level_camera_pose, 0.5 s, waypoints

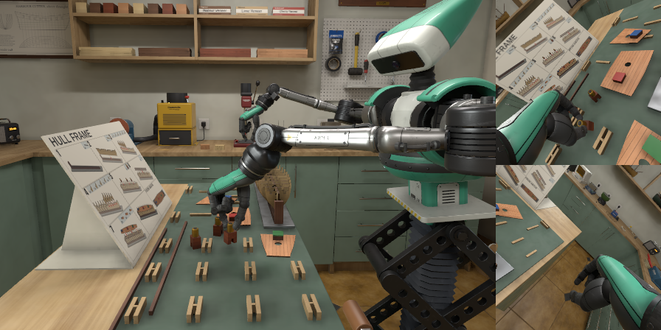R 6 162 1413, 0 100 0, -98 0 -21, 4, tips 15 33 124, 16 61 125, 6 44 74, -10 40 66, -21 39 60. L -37 268 704, -1 100 0, 90 1 -44, 3, tips 15 -33 125, 16 -58 126, 7 -44 68, -10 -40 61, -21 -39 55. Base. Camera 335, 0 19 98, 100 -1 0
R501540603500600500402500479004t500500500i500500500m500500500r500500500l500500500 L491567426499600500590501456003t500500500i500500500m500500500r500500500l500500500 B500500500

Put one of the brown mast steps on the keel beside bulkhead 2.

Rr500500499 L502551446499600500579501439000t501490497i502510497m500500495r500499497l500499497
